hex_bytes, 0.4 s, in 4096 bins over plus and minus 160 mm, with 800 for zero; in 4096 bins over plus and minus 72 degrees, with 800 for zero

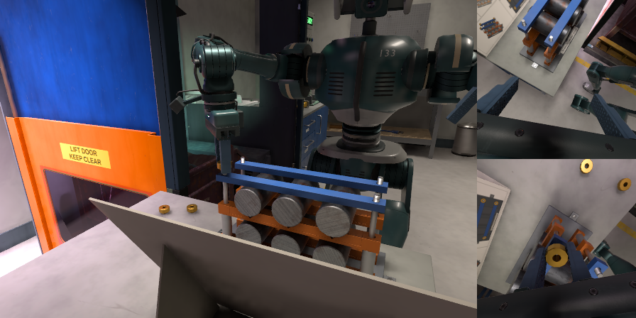R -37 206 588, 2 100 1, -28 0 96, 31. L 422 113 522, -54 83 10, 18 0 98, 110. Base. Camera 417, -1 31 95, 100 2 0

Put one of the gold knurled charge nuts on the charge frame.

7F57E88138097FF7FFFF0800800800800800800000800800800
